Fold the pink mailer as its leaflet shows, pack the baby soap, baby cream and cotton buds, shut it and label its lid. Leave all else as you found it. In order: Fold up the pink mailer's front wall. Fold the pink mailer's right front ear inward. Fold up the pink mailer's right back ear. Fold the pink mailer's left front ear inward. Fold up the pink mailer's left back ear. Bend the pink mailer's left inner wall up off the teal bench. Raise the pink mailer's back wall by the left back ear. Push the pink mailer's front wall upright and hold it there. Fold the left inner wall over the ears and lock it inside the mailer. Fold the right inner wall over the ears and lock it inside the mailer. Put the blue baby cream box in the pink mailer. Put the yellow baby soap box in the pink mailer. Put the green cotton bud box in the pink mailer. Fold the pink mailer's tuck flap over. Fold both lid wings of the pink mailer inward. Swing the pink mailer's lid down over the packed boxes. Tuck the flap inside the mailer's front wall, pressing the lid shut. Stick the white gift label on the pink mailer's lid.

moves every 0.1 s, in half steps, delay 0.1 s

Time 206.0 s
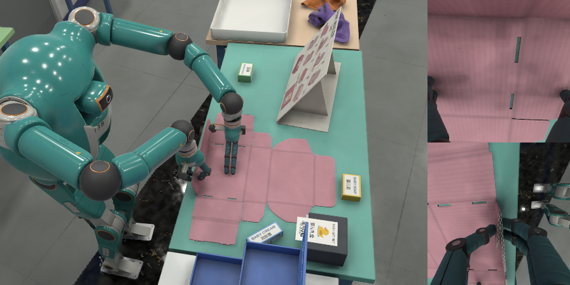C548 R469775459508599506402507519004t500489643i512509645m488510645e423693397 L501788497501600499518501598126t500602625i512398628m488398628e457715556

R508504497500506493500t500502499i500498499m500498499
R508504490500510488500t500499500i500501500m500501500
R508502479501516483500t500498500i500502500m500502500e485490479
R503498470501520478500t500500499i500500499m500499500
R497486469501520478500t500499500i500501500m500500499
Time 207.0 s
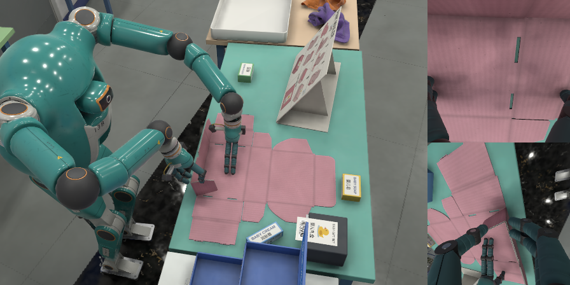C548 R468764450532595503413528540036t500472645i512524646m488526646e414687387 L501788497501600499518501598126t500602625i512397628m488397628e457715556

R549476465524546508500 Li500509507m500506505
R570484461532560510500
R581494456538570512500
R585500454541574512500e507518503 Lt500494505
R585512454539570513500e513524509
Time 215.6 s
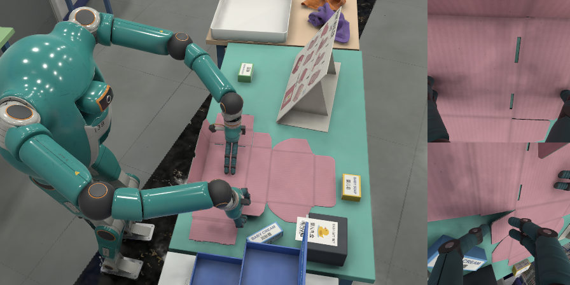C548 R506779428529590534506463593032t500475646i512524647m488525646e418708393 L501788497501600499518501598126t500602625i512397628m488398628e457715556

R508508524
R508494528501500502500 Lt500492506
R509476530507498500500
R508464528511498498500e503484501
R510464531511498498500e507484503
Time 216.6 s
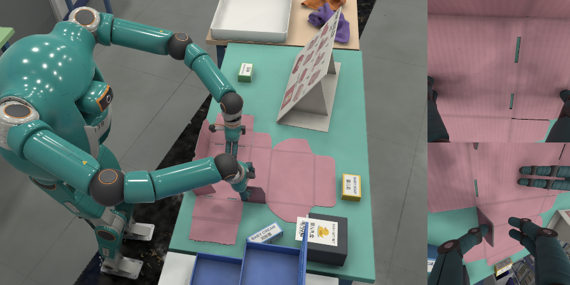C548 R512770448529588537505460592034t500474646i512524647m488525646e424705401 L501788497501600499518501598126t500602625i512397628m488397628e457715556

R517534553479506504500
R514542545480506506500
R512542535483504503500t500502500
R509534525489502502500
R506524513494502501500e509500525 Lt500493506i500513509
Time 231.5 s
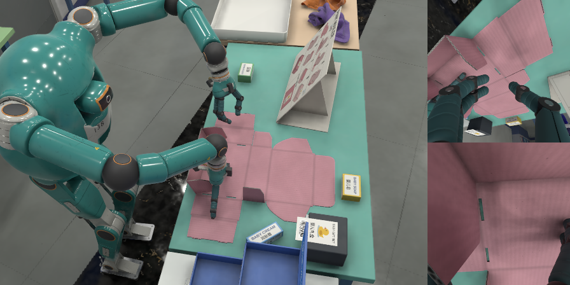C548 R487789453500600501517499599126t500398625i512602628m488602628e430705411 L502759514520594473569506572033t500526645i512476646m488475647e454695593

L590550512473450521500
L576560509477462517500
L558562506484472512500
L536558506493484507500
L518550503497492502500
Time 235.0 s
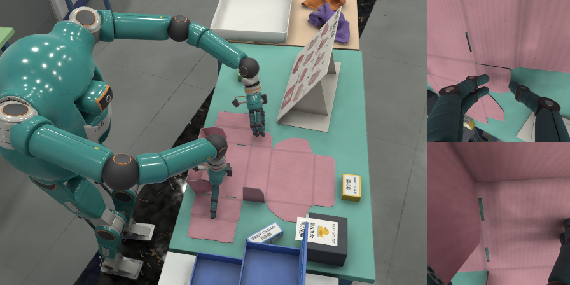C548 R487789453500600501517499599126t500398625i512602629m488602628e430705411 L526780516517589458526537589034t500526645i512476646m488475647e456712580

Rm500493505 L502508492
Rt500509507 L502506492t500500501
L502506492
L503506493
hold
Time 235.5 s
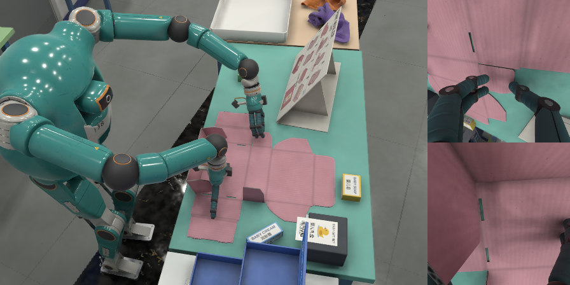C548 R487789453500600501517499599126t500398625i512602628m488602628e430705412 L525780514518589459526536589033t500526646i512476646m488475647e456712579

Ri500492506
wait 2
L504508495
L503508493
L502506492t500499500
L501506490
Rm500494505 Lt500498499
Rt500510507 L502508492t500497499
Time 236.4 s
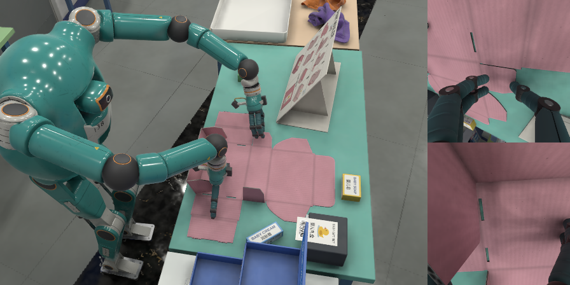C548 R487789453500600501517499599126t500398625i512602628m488602629e430705411 L525780514518589459526536590035t500528646i512476646m488475647e456712578

Lt500496499
Ri500492506
Lt500495499
Rm500492506 L502508492
L503508489t500494499
Rt500509507
Rm500492506 Lt500493499
L501506490
L501504490
Ri500491506 L501502490t500492499
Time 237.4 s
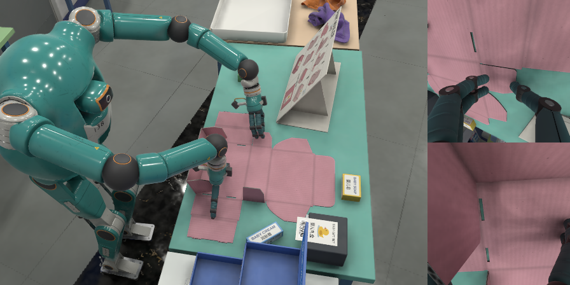C548 R487789453500600500517500599126t500398625i512603628m488603628e430705411 L525780513518590460526535590036t500528646i512476646m488475647e456712578

L503498489
Ri500491506m500492506 L501492487t500491498
L500486486t500490498
Ri500492506 L501482483t500490497
L500480481t500489497
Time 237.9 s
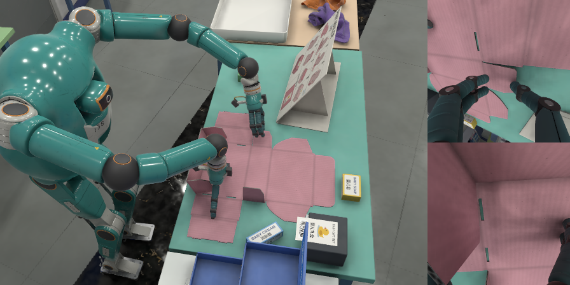C548 R487789454500600501517499599126t500398625i512602629m488602629e430705411 L525777513518590460526535590036t500528646i512476646m488475647e456711579

L500476477
L499474475t500488497
L499476472
L499482472t500487497
Rt500510508 L500490477t500488497
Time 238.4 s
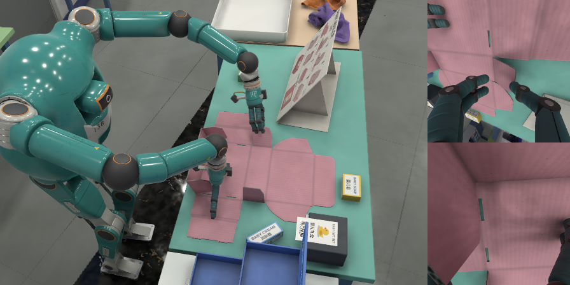C548 R487789453500600501517499599126t500398625i512602629m488602628e430705411 L525770510518590460526535590034t500526645i512476646m488475647e457707579

L499502484
hold
Ri500492506 Lt500495499
Lt500497500
L504504500500500500500t500498500
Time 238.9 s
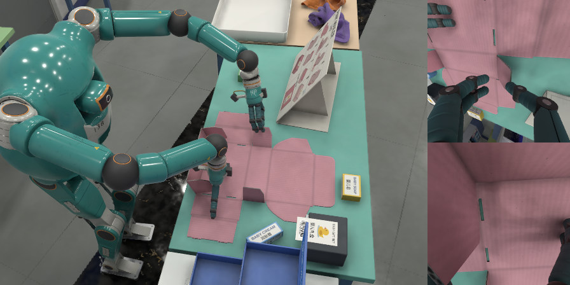C548 R487789454500600501517499599126t500397625i512602629m488602628e430705411 L525768509518590459526535590028t500520644i512476646m488475647e457706578

Rt500511508 L503506501498502501500t500499500
L502510503495502503500
L505514516t500505501
L507518526498502501500t500506502
L508528528
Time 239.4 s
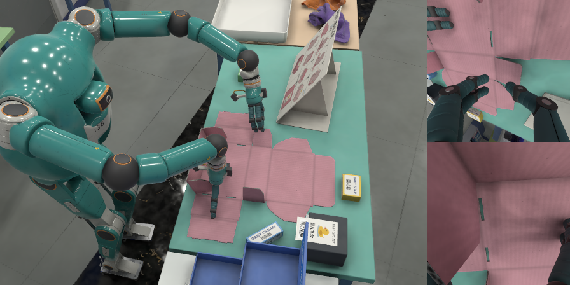C548 R487789453500600501517499599126t500398625i512602628m488602628e430705411 L525769512517589458527537589029t500522644i512476646m488475647e457707580

L509540525
L507544515499500503500
L504540502t500501500
L501530487
L500518477
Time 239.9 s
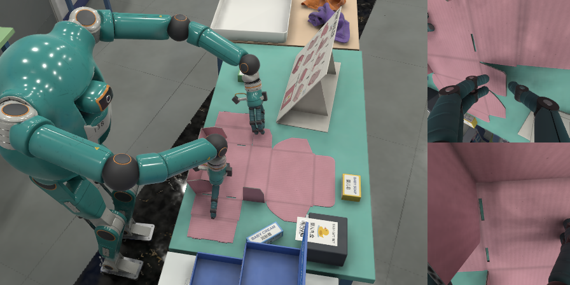C548 R487789453500600501517499599126t500398625i512602628m488602628e430705411 L525778516516589457527538588033t500525646i512476646m488475647e456712580

Rt500511508 L499502472
L498486471498500501500
L498472471494502501500
L497464469489504502500
L495466465489502502500
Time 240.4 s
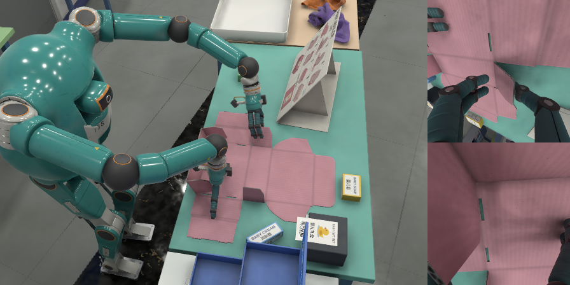C548 R487789453500600501517499599126t500398625i512602628m488602628e430705411 L524774508515588454528541587034t500526646i512476646m488475647e456712578

L494472457494502501500t500499499e506484487
L492486446503500501500t500498499e510480470
L491498440511496498500
L490514438518496498500
L491526440520494497500
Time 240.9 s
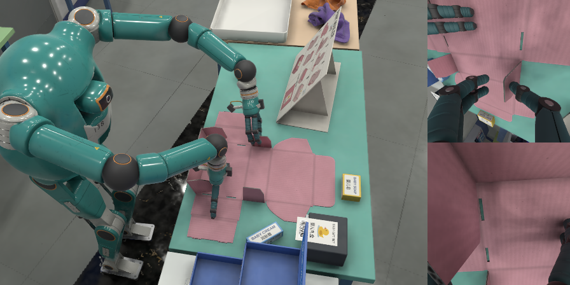C548 R487789453500600501517499599126t500398625i512602628m488602628e430705411 L521769494516588456528539588034t500527645i512476646m488475647e458708572

L492536446520494497500t500497500
L496540455520496497500
Rm500492506 L499538468515496498500
L501532478511496498500
L503522489
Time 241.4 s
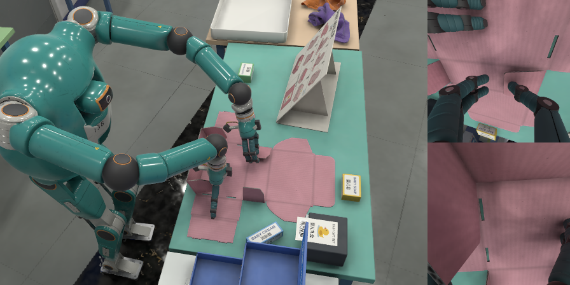C548 R487789453500600501517499599126t500398625i512602628m488602628e430705411 L518777483520594472524523594032t500524645i512476646m488475647e459708554

L503512493
L504508500500500500500t500501500
hold
hold
L505500504498500501500t500502500
L505494508497502502500
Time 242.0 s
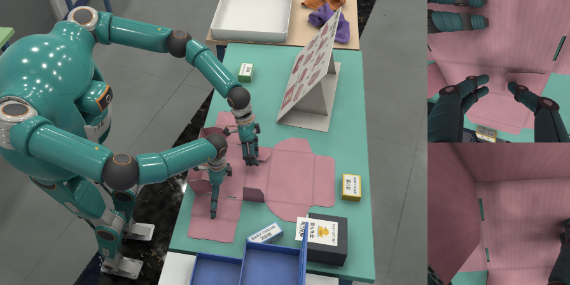C548 R487789453500600501517499599126t500398625i512602628m488602628e430705412 L518779482521594473524522595032t500524645i512476646m488475647e458709551

L509482518492502503500
L509474525488504503500
L512470538483504503500t500501500
Rt500511508 L511468545482506504500e499492567
Rt500511509 L514466548482506504500e497490563
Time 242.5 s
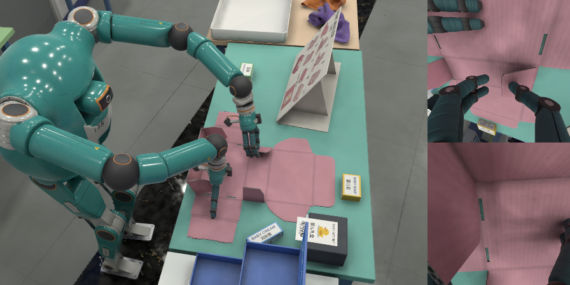C548 R487789453500600501517499599126t500398625i512602628m488602628e430705411 L519772487519592465526530592033t500526645i512476646m488475647e459708561

L515466550484504505500
L510462550489502505500t500499500
L503460550493502504500
L491472557
L483488567501500506500
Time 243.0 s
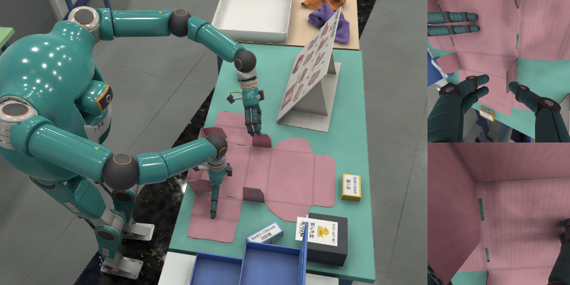C548 R487789453500600500517499599126t500398626i512602628m488602628e430705412 L521761501514587453528542586033t500526645i512476646m488475647e458705578

L473508578504500507500
L467524587505500508500
L463532592505500508500e467496575
L463534592505500508500e465494572
Rt500512508 L466536585505500508500e465498562
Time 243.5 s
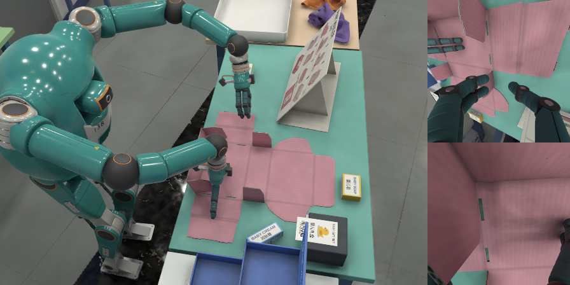C548 R487789453500600500517499599126t500398626i512602628m488602628e430705412 L512762523510589456525541588033t500525645i512476646m488475647e451703597

L469538576504498507500e466502552
L478540556503500505500
L487544536503500505500
L496546517
L501540506
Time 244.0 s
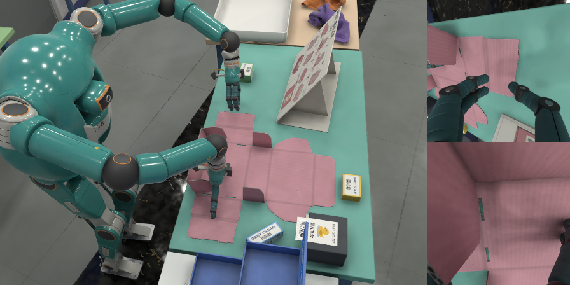C548 R487789453500600500517499599126t500398625i512602628m488602628e430705412 L503772541506591459523539589033t500525645i512476646m488475647e443704609

Rm500492507 L503530501
L504520500
Rm500491507
Ri500491507 L504506500
hold
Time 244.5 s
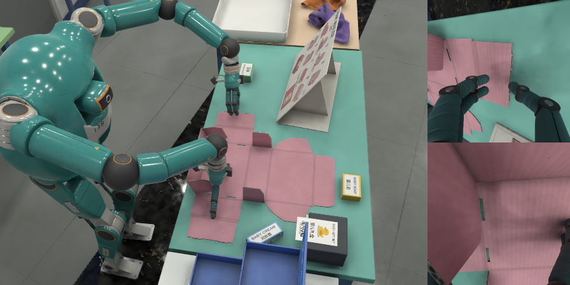C548 R487789453500600500517500599126t500399626i512603628m488604628e430705412 L503779542505591459523539589033t500525645i512476646m488475647e443707609

hold
Rm500490508
Rt500510509i500490508 L504508500
Rt500510508 L504512500
Rm500489508 L504512500
L503512498
L503514498
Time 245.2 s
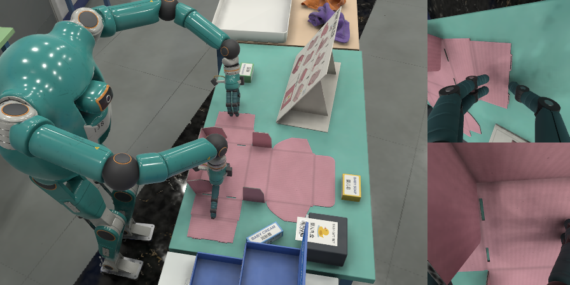C548 R487789453500600500517500599126t500398626i512603628m488603628e430705412 L503780542505591459523539589033t500525645i512476646m488475647e443708609

Rm500489508 L504502500
Ri500489508
L504502500t500501501
hold
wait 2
Lt500501500
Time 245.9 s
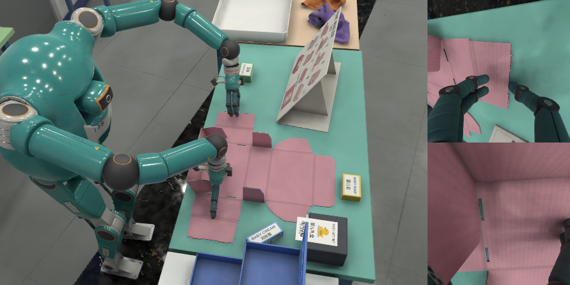C548 R487789453500600501517499599126t500398625i512602629m488602629e430705412 L503780542505591459523539589033t500525646i512476646m488475647e443708609

L503504498
L503506493
L502506492
L502506492
L502506492
L501506490
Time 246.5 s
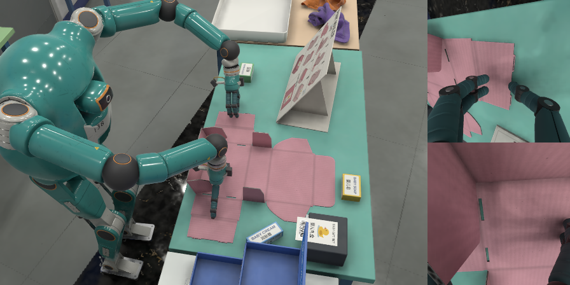C548 R487789453500600501517499599126t500398625i512602629m488602629e430705412 L503780541505591459523538590033t500525645i512476646m488475647e443709608

L501506490
L502506492
L502506492
hold
hold
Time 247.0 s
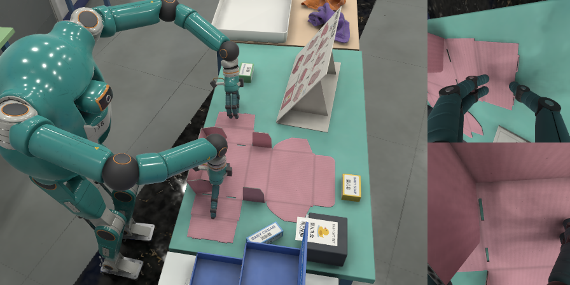C548 R487789454500600501517499599126t500398625i512602629m488602629e430705412 L502780540506591460522538590034t500527645i512476646m488475647e444709608

hold
Ri500491507 L503506493t500499500
L502506492
L501506490t500498500
Rt500512509 L503506489t500497500
L503506489t500496500
Lt500495500
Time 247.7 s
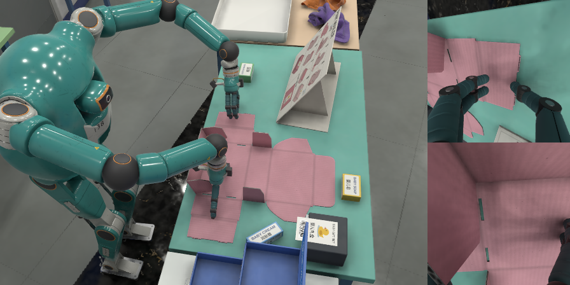C548 R487789453500600501517499599126t500398625i512602628m488602629e430705412 L502780539506592460522538590036t500529646i512476646m488475647e444708607

hold
Lt500493499
hold
L503508489t500492499
L501508487
Rm500490508 Lt500491498
hold
L501506487t500490498
Rm500490508 L501504487t500490498
Ri500490508 L501502487t500489498
L500498486
Rm500489508 L500492486t500488497
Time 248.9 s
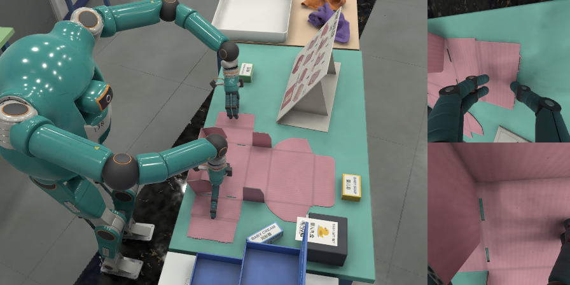C548 R487789453500600500517500599126t500398625i512603628m488603628e430705412 L502780539506592461522537590036t500529646i512476646m488475647e444708607

L501486483t500487497
Ri500489508 L500482481t500486496
Rm500489508 L501478478t500485496
Ri500489508 L500476474t500484496
L498472471t500484496
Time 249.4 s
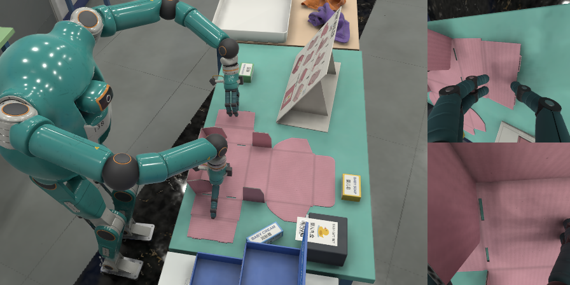C548 R487789453500600501517499599126t500398625i512602629m488602629e430705411 L502775538506592461522537590037t500529646i512476646m488475647e444706608

L497472469t500483495
L499476468t500483495
L499488472t500483495
Ri500490508 L499500479
hold
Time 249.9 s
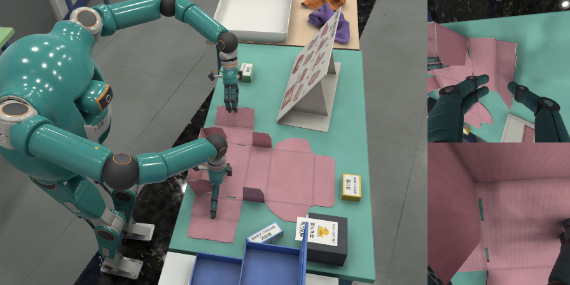C548 R487789454500600501517499599126t500398625i512602629m488602629e430705412 L502767535506592461522537590030t500522644i512476646m488475647e445703607

Lt500494499
Rt500512509i500490508m500490508 Lt500498501
Lt500502503
L504504500500500500500t500505503
L503506501498500501500t500507504
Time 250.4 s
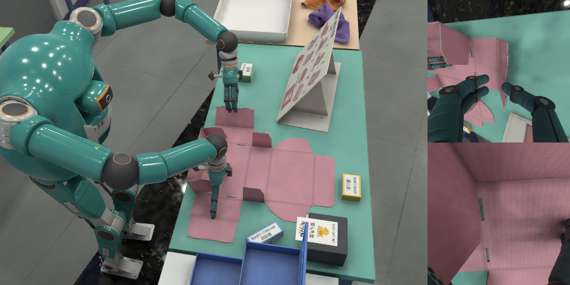C548 R487789453500600500517500599126t500398626i512603628m488603628e430705412 L502766534506592460523537590021t500514642i512476646m488475647e445703607

Ri500489509 L504508502497500502500t500507502
Ri500488509m500488509 L507506515t500507501
L510508527
L510520531t500503500
Rm500488509 L509534530
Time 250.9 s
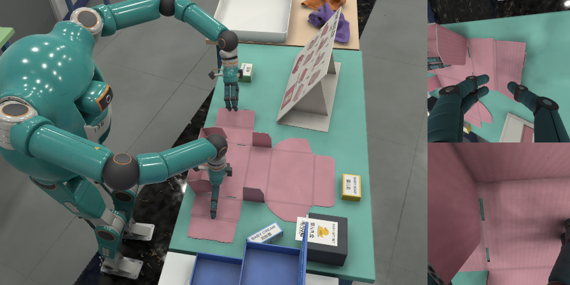C548 R487789453500600500517500599126t500398626i512603628m488603628e430705412 L502767537506591460523538590032t500524645i512476646m488475647e444703609

Ri500488509 L508544521
L507548512
Rm500488509 L503542498
L501530487
L500516477498500501500
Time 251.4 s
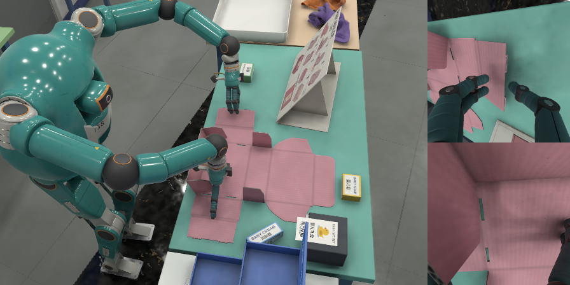C548 R487789453500600500517500599126t500398626i512603628m488603628e430705412 L503777542505591459523539589033t500526645i512476646m488475647e443708609

L499504468
L496486460494502501500
Rt500511508m500487509 L496470455489502502500
L496458455486502504500e506486494
L495450454484502505500
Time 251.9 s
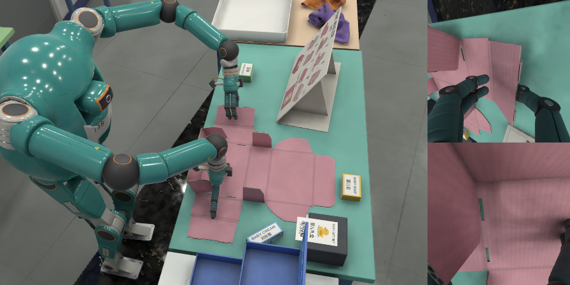C548 R487789453500600500517500599126t500398626i512603628m488603628e430705412 L501775533505589455523543587034t500526645i512476646m488475647e444709607

Ri500488509 L495446451483502503500
L494450449485502502500t500498500
L494458452488502503500
L497470464492502503500t500497500
Rm500488509 L501484490
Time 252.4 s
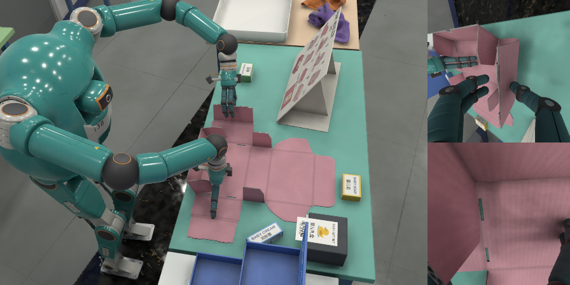C548 R487789453500600501517499599126t500398625i512602628m488602629e430704412 L499760520502582443523555580035t500527646i512476646m488475647e446706605

L508498521t500497500
L514512553498500501500
Rm500488509 L518518574t500498499
L519508575e480492529
L519492561501500502500t500498499
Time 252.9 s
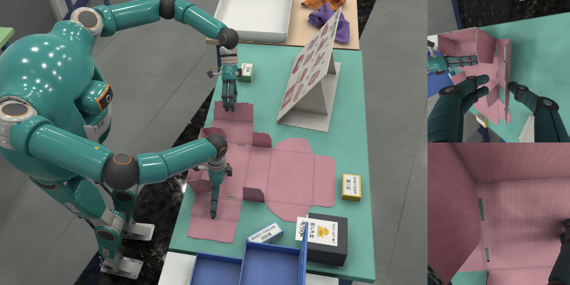C548 R487789453500600501517499599126t500398625i512602628m488602628e430704412 L500759528501581442523557579032t500525646i512476646m488475647e443706609

L521474534504500500500t500499500i500501500m500502500
L524466504511498498500t500500501
L534476467519496493500
L542496436527494490500t500501500
Rt500511509 L548516414535492488500
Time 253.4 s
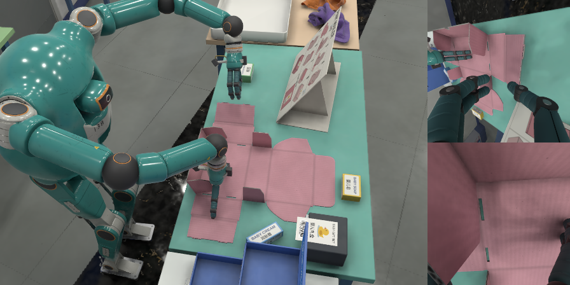C548 R487789453500600500517499599126t500398625i512602628m488602628e430704412 L506753534504585448524550583030t500524646i512477646m488477647e444701608

L553530403538492486500
L556536401537492484500
L553534411534492486500
L531522448521494492500
L513508483507498496500
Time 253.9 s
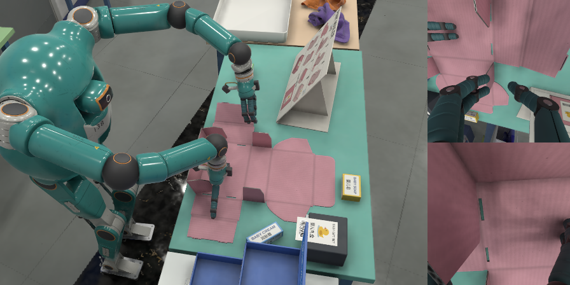C548 R487789453500600500517500599126t500398626i512602628m488602628e430704412 L519760510518596479522517596031t500524645i512477646m488477647e458699576

L506504501
hold
L507510493503500501500i500499500
L524524471514498496500t500494499i500503500m500505499
Rt500512508 L537538453521494492500t500498500i500502500m500502500
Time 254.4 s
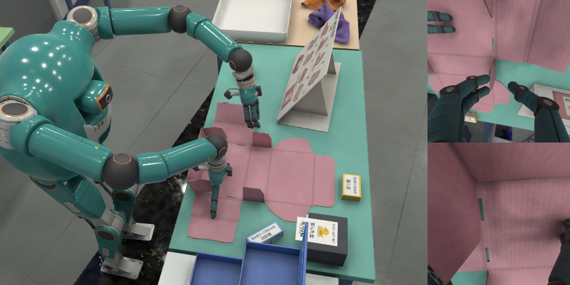C548 R487789453500600500517500599126t500398626i512602628m488602628e430704412 L520761508520596482521513597031t500524645i512477646m488477647e459699572

L533546458517496494500t500493498i500505499m500506498
L525548475511498495500t500501500i500499500m500499500
Rt500511508 L520548490i500500501
L517546497t500498501i500503501m500503501
L512536497t500497501m500503501
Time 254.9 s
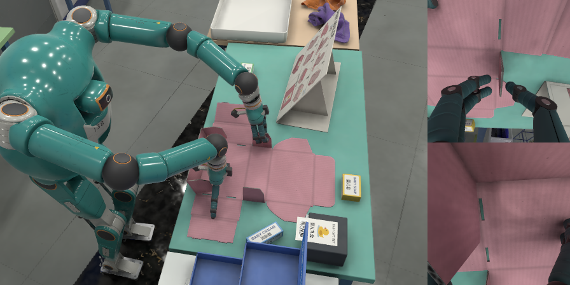C548 R487789453500600500517500599126t500398625i512603628m488603628e430704412 L527771500525597495519500598025t500521645i512479646m488480646e459704552

L508526497t500496500i500505500m500504500
L506516499t500495500i500505500m500505500
Lt500495500i500505500m500505500
Lt500496500i500505500m500505500
L504504500t500496500i500505500m500505500
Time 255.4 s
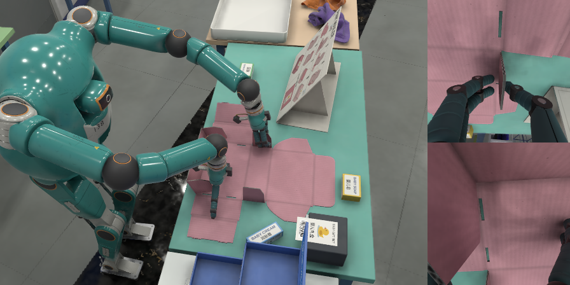C548 R487789453500600500517500599126t500398625i512603628m488603628e430704412 L529777500526597495519500598012t500515645i512485647m488486647e458707549

Lt500495500i500505500m500505500
Rm500487509 Li500505500m500505500
Ri500487509 Lt500495500i500506500m500505500
L502502499t500499500i500501500m500501500e505492508
L497496499499500498500t500490495i500507496m500507496e507488522
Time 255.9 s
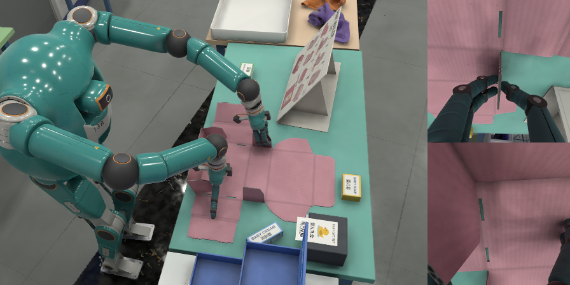C548 R487789453500600501517499599126t500398625i512602629m488602629e430704412 L529777500526597495519500598001t500510646i512492647m488492647e458707549

L492490503500500496500t500482489i500514492m500514492
L486480504499500494500t500477486i500518490m500518490
R492540495i500489508 L479478504499500494500i500517491
Rm500489508 L473478505497500492500i500518491m500517492
L468478506497500492500i500517491
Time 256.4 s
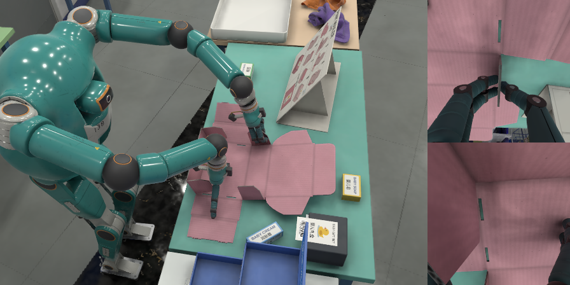C548 R487789454500600501517499599126t500398625i512602629m488602629e430704411 L525773501530595494519500598000t500508645i512493646m488494645e460704558

L464482506499500494500
L461488505499500494500
L460494504499500494500
Ri500489508 L460500504499500494500
L458506505499500494500
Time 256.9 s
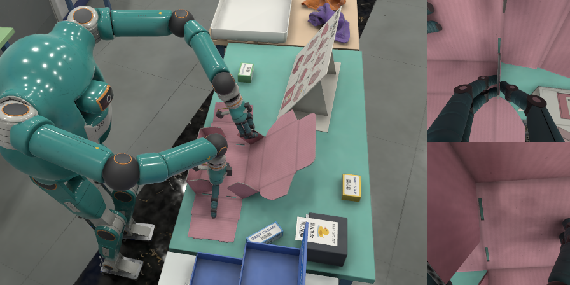C548 R487789454500600501516499599126t500398625i512602629m488602629e430704412 L516770503539592493519500598000t500508645i512493646m488494645e459701570

Rm500489508 L458512505499500494500e497496525
L465518505500500496500i500518490m500515493
Ri500490508 L472518504499500498500
Rt500510509 L478518502500500500500
Rm500489508 L485516502
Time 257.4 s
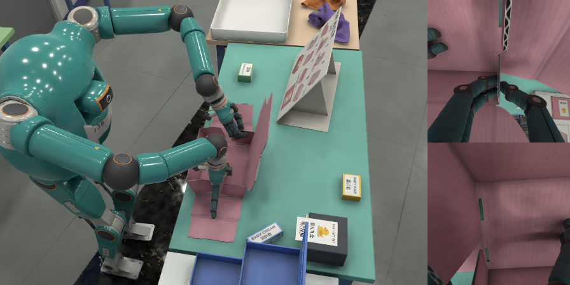C548 R487789454500600501515499599126t500398625i512602629m488602629e430704412 L507771504546588491519500598000t500508645i512493646m488494645e458700577

hold
L496510500
Rt500510507
hold
L497508499499500503500
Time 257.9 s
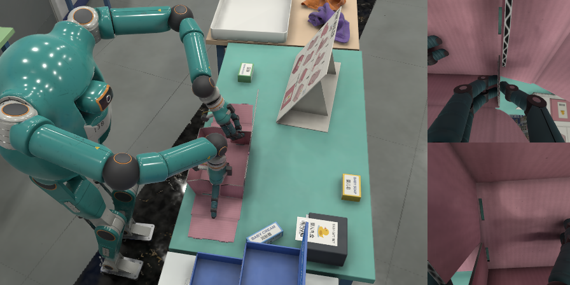C548 R487789454500600500515500599126t500398626i512603628m488602628e430704412 L505772504547588491519500598000t500508645i512493646m488494645e458701578

L496510500500500500500m500514494
Ri500489509 L496510500501500497500
L493512500501500497500
Ri500488509 L493512500500500496500
L494512501500500496500
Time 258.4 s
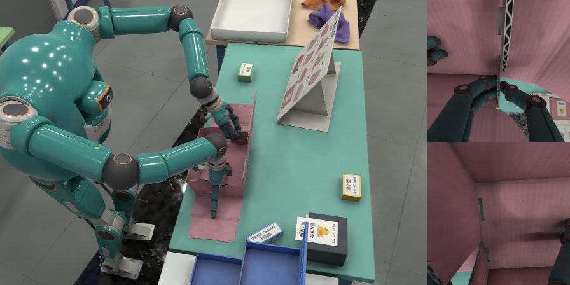C548 R487789454500600500515500599126t500398626i512603628m488602628e430704412 L505773504550586491519500598000t500508645i512493646m488494645e458702578

Rt500510507 L496512500499500498500
L496510500500500500500
hold
hold
R494538494i500489508m500489508
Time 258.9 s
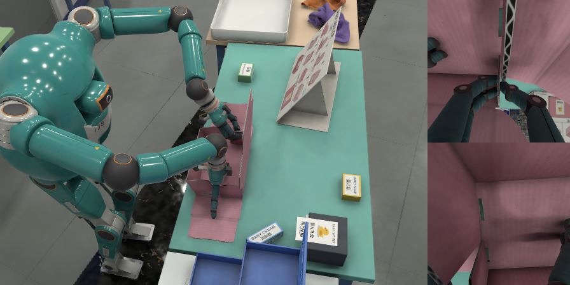C548 R487789454500600500515500599126t500398625i512603628m488602628e430705412 L504773505555583490518500598000t500508645i512493646m488494645e458703579

R494532494t500512510i500486508m500486508
R494522494t500513511i500486509m500486509
R492504491488504500500t500512511i500486509m500486509
R490486485486502492500t500512510i500487509m500487509
R487458482489502479500t500515511i500487509m500487509
R487434482490502466500t500515510i500490507m500490507 Li500519490m500513495
